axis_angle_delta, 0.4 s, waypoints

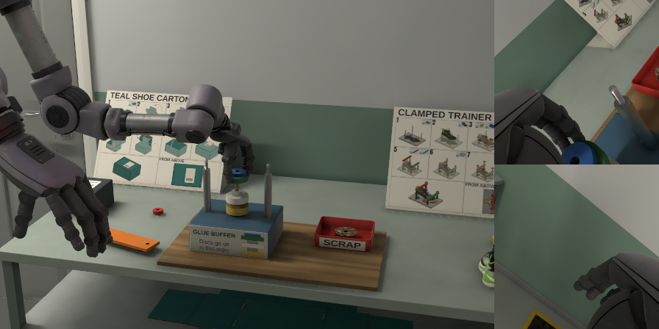R 487 -386 390, 0 0 -100, 100 0 0, 96, tips 15 -12 123, 26 105 124, 5 106 125, -16 106 122, -40 102 103. L 508 407 193, 0 0 -100, -35 -94 0, 47, tips 15 -15 124, 23 -77 125, 5 -77 125, -12 -43 56, -28 -40 51. Base. Camera 918 -1102 763, -23 91 -33, 97 25 0

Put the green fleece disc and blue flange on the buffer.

left position: 0.0 0.0 -0.5; gripper: 3.2; thumb: 0.1 -1.4 -0.2; index: -0.1 0.8 -0.1; middle: 0.0 0.7 -0.2; ring: 0.0 0.0 0.0; little: 0.0 0.1 0.0
